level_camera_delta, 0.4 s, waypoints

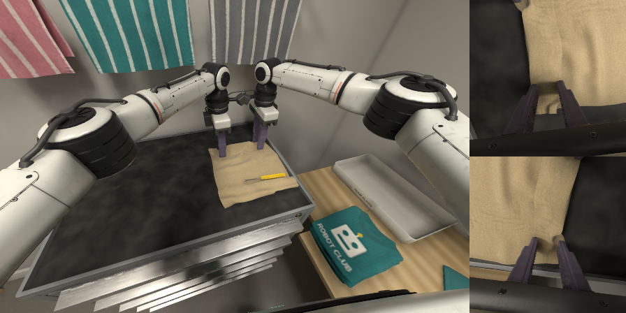R 92 399 476, 0 100 0, -28 0 96, 35. L -51 400 433, 0 100 0, 28 0 -96, 35. Base. Head -8 45. Camera 1374, 0 71 71, 100 0 0

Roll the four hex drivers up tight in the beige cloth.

R500503501499500499495 L500505500500501500495 B500500500 E500499
